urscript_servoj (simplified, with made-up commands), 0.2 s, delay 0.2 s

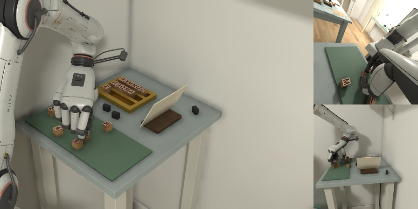R joints -16 26 98 -47 119 132, 465 69 28, -6 -3 -100, -90 -43 7, 11, tips 24 44 155, 25 90 157, 9 61 105, -14 57 94, -30 55 84. Torso joints 386. Camera -270 -539 769, 74 38 -55, 49 -87 6
servoj([-0.2799, 0.4543, 1.7106, -0.8139, 2.0780, 2.3010])
rq_move(235)
set_thumb([0.024, 0.044, 0.155])
set_index([0.025, 0.090, 0.157])
set_middle([0.009, 0.061, 0.105])
set_ring([-0.014, 0.057, 0.094])
set_little([-0.030, 0.055, 0.084])
set_torso([0.386])

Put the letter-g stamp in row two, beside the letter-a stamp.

servoj([-0.2794, 0.4579, 1.7151, -0.8048, 2.0630, 2.3088])
set_thumb([0.024, 0.045, 0.155])
set_index([0.024, 0.088, 0.157])
set_middle([0.009, 0.062, 0.105])
set_little([-0.029, 0.055, 0.084])
